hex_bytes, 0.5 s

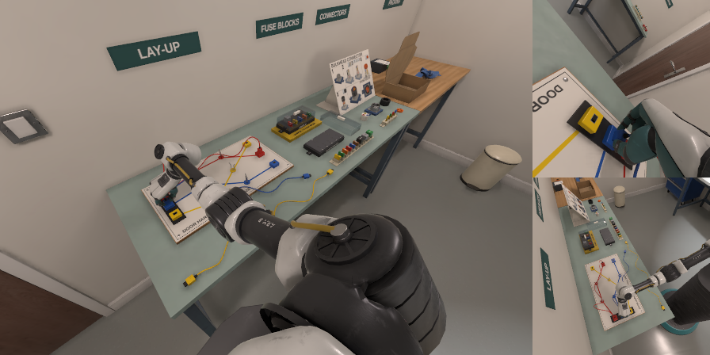R -366 633 497, -21 96 20, -75 -3 -66, 4, tips 13 35 123, 15 63 125, 7 46 63, -11 43 56, -22 42 51. Base. Head -52 45. Camera 680, 0 71 70, 100 0 0

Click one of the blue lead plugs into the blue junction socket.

7A5819765800807800FFF8008008008008008008008008008008008008008008007FC802801800800
